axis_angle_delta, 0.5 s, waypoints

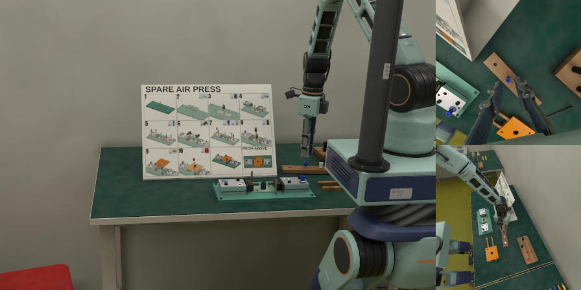R 460 90 79, 0 1 -100, 83 -56 0, 28. Base. Camera -1107 630 649, 93 -15 -33, -15 -99 3

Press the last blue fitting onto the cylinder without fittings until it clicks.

position: 0.0 0.0 -3.4
base: 0.0 0.0 0.0
